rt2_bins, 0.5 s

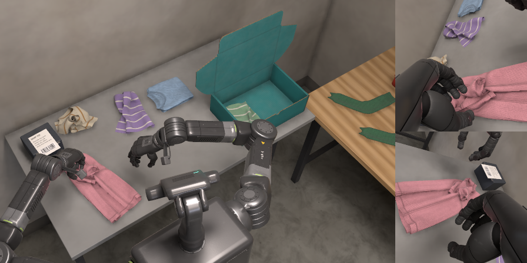R 435 -95 157, 2 3 -100, 63 77 4, 28, tips 16 25 124, 21 69 125, 4 68 125, -12 68 121, -28 70 109. L 532 112 162, 3 -3 -100, -64 77 -4, 28, tips 15 -26 124, 21 -69 125, 4 -68 125, -13 -68 122, -28 -70 109. Base. Camera -388 303 1560, 48 -36 -80, -57 -82 3

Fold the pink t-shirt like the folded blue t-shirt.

0 188 167 113 130 126 155 239 129 138 126 128 121 127 128 123 128 128 125 128 128 125 128 150 130 106 103 108 98 242 128 118 126 128 135 127 128 133 127 128 132 128 128 132 128 128 128 128
